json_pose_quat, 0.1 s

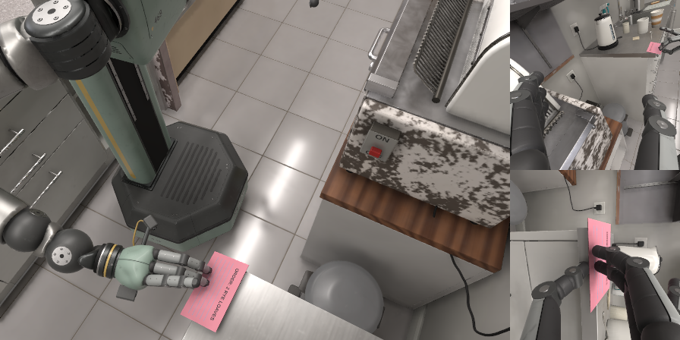R 390 -504 912, 97 13 -21, 21 3 98, 4, tips 0 -15 145, 23 5 147, 0 6 147, -23 102 129. L 499 85 1139, 47 -84 -25, -85 -37 -37, 126, tips 0 76 145, 23 -74 147, 0 -74 147, -23 -74 147. Camera 533 -627 1628, -15 46 -88, 95 32 1
{"right": {"position": [0.390, -0.504, 0.912], "rotation": [0.413, 0.511, 0.588, 0.472], "gripper": 0.004, "thumb": [0.000, -0.015, 0.145], "index": [0.023, 0.005, 0.147], "middle": [0.000, 0.006, 0.147], "ring": [-0.023, 0.102, 0.129]}, "left": {"position": [0.499, 0.085, 1.139], "rotation": [0.202, 0.593, -0.524, 0.577], "gripper": 0.126, "thumb": [0.000, 0.076, 0.145], "index": [0.023, -0.074, 0.147], "middle": [0.000, -0.074, 0.147], "ring": [-0.023, -0.074, 0.147]}}

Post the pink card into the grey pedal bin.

{"right": {"position": [0.386, -0.501, 0.924], "rotation": [0.412, 0.511, 0.589, 0.471], "gripper": 0.002, "thumb": [0.000, -0.014, 0.145], "index": [0.023, 0.004, 0.146], "middle": [0.000, 0.004, 0.146], "ring": [-0.023, 0.101, 0.130]}}
